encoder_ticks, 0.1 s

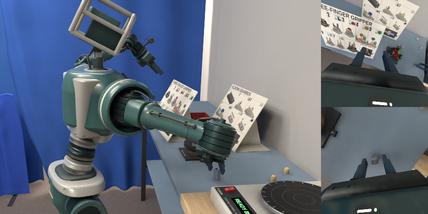R joints 79 70 -99 129 -128 55 47, 425 -226 48, 46 19 -87, 40 -92 0, 43. L joints 115 75 -77 125 -93 82 43, 442 280 366, 70 -13 -70, -17 -99 1, 50. Torso joints 403. Base. Camera -377 -1155 580, 49 84 -23, 87 -50 3
2946,2841,918,3516,595,2676,2583,43,3355,2897,1175,3471,989,2986,2542,50,403,0,0,2048

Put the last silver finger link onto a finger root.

2925,2824,912,3493,572,2659,2588,32,3355,2897,1175,3472,989,2986,2542,50,403,0,0,2048
